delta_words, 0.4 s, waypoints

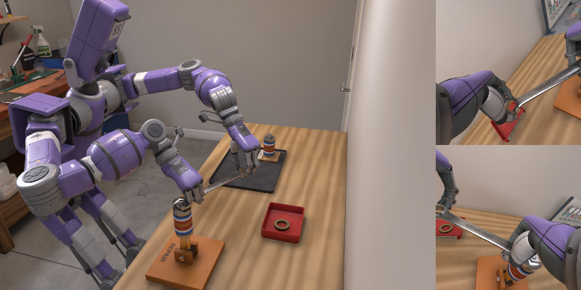R -78 577 799, 19 98 8, 64 -6 -76, 0, tips 17 35 122, 17 48 122, 7 45 63, -10 44 56. L 56 553 915, -1 100 -8, -65 5 76, 26, tips 15 -22 125, 23 -63 124, 7 -63 124, -10 -43 55. Base. Camera 775, -2 45 89, 100 4 0

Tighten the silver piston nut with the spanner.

R right 3 up 1 near 7 cw 5t503520493i503484492m500499501r500500500 L right 13 up 1 near 21 tipnear 1 cw 6 close 16t497470491i499513495m500507497r500501501 B500500500
